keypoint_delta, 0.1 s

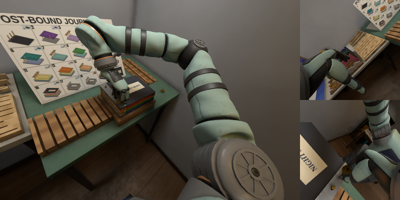R -46 294 277, -1 100 -1, 76 0 -65, 16, tips 13 19 104, 13 59 105, 6 37 58. L -385 178 -74, 0 100 0, 68 0 -73, 81, tips 13 10 103, 18 -89 104, 3 -90 105. Base. Head -44 32. Camera 411, 16 69 71, 97 -22 0

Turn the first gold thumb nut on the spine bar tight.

R501499499488500488512500515t500500500i500501500m499500503 L500500500501500500501499500 B500500500
